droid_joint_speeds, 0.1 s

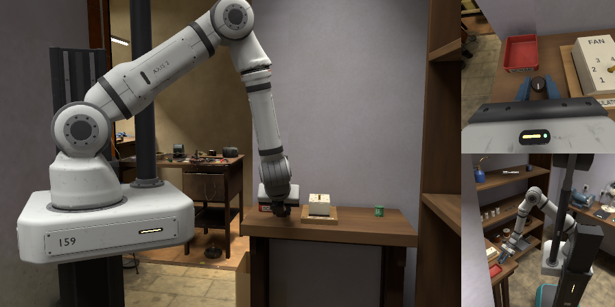R joints -84 48 120 110 45 15, -34 534 20, -62 44 -65, 58 81 0, 30. Torso joints 513. Base. Camera 916 -9 323, -92 37 -12, 37 93 -1

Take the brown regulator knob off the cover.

[0.00, 0.04, -0.02, 0.02, 0.01, -0.02, 0.60, -0.001, 0.000, 0.000, 0.00]
